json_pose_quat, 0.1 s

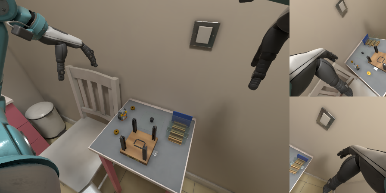R 512 12 420, 0 0 -100, 100 0 0, 96, tips 15 -12 123, 24 105 124, 6 106 125. L 326 464 356, 0 0 -100, -100 0 0, 96, tips 15 12 123, 23 -106 124, 6 -106 125. Base. Head 38 40. Camera 153 51 567, 60 47 -64, 61 -79 0
{"right": {"position": [0.512, 0.012, 0.420], "rotation": [0.001, -0.707, -0.707, 0.000], "gripper": 0.096, "thumb": [0.015, -0.012, 0.123], "index": [0.024, 0.105, 0.124], "middle": [0.006, 0.106, 0.125]}, "left": {"position": [0.326, 0.464, 0.356], "rotation": [0.000, -0.707, 0.707, 0.001], "gripper": 0.096, "thumb": [0.015, 0.012, 0.123], "index": [0.023, -0.106, 0.124], "middle": [0.006, -0.106, 0.125]}, "base": [0.000, 0.000, 0.000], "head": [0.662, 0.699]}

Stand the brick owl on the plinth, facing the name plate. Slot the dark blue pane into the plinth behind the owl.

{"right": {"position": [0.511, 0.013, 0.420], "rotation": [0.000, -0.707, -0.707, 0.000]}, "left": {"position": [0.325, 0.465, 0.356], "rotation": [0.000, -0.707, 0.707, 0.000]}, "base": [-0.003, 0.056, 0.069]}
